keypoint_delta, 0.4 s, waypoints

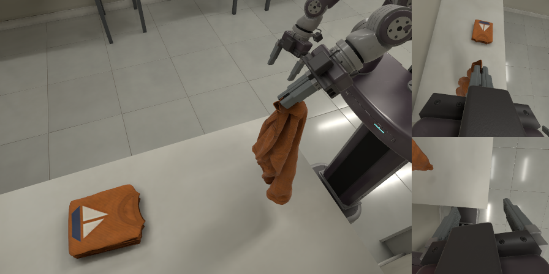R 275 627 748, -29 94 -20, -56 0 83, 94. L 178 421 400, -70 69 -17, -26 -3 96, 5. Base. Camera 1732, 0 82 58, 100 0 0

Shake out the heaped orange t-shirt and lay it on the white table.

R500500500 L516435480480474502474473510 B500500500
